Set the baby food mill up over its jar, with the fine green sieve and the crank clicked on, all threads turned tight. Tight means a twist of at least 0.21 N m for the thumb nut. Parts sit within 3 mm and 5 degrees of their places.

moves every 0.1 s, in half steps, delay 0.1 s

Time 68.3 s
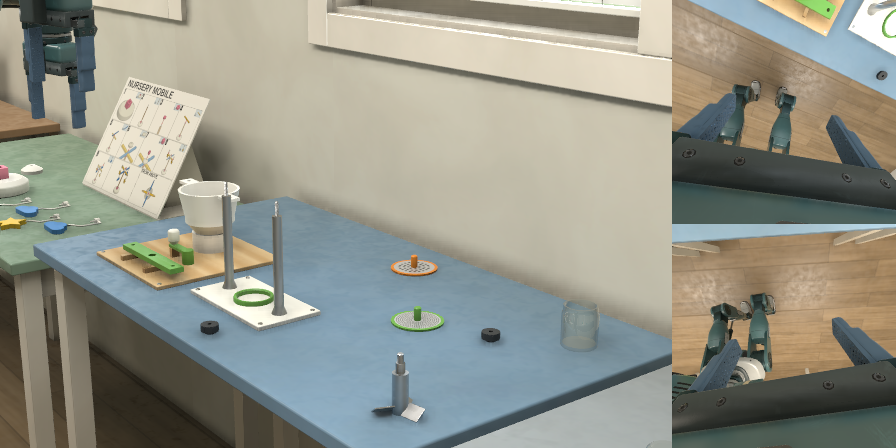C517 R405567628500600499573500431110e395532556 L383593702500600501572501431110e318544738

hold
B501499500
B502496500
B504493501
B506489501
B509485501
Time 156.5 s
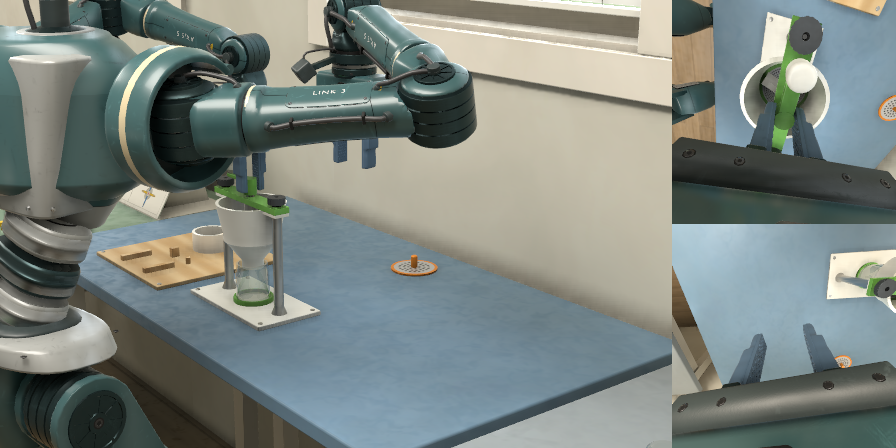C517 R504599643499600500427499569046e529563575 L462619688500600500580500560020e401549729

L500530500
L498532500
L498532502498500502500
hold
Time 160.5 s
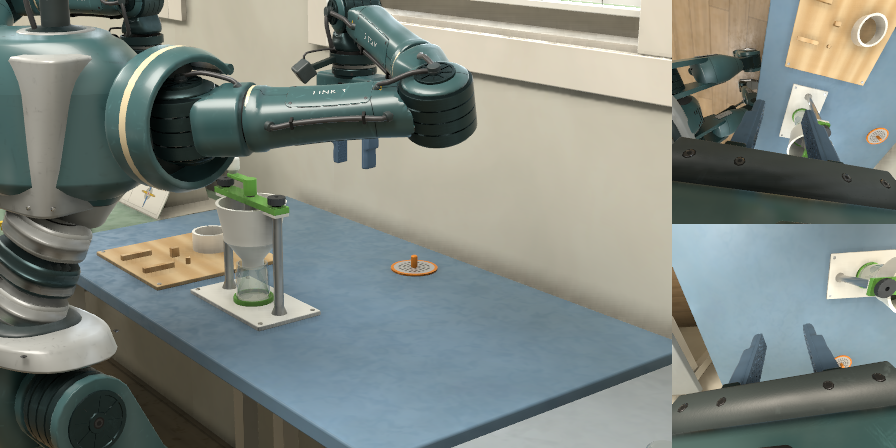C517 R504599644499600500427499569046e529563575 L419599703500600500580500560045e352545735

hold
hold
hold
hold
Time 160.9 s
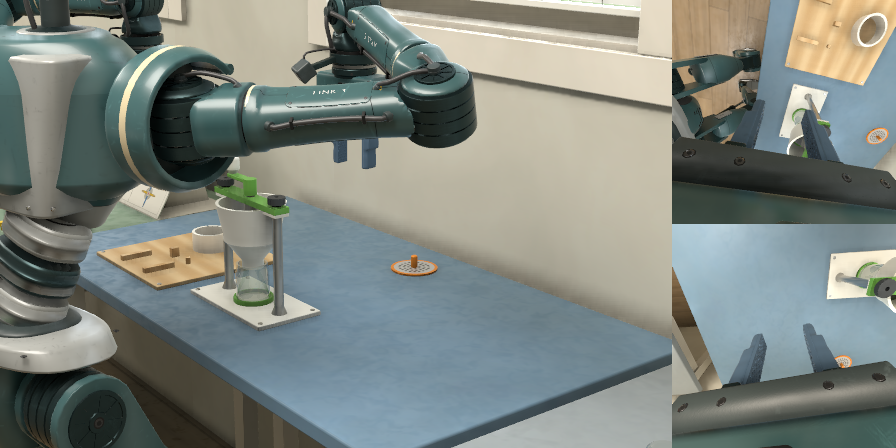C517 R504599644499600500427499569046e529563575 L419599703500600500580500560045e352545735

hold
hold
hold
hold
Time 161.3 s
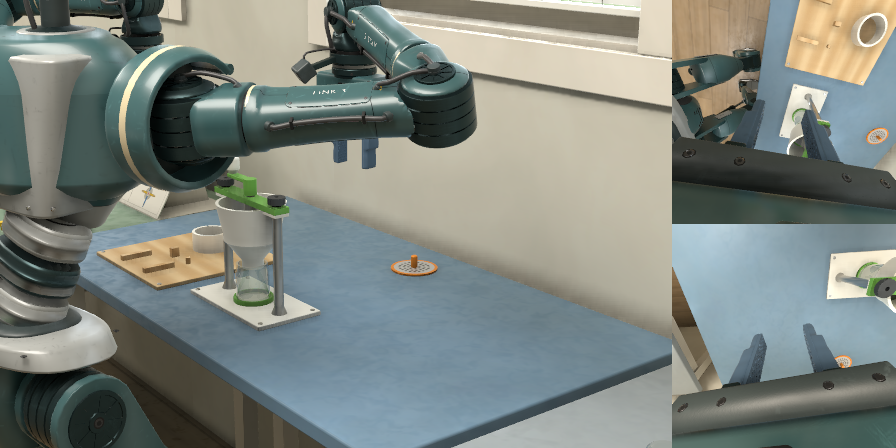C517 R504599644499600500427499569046e529563575 L419599703500600500580500560045e352545735

done
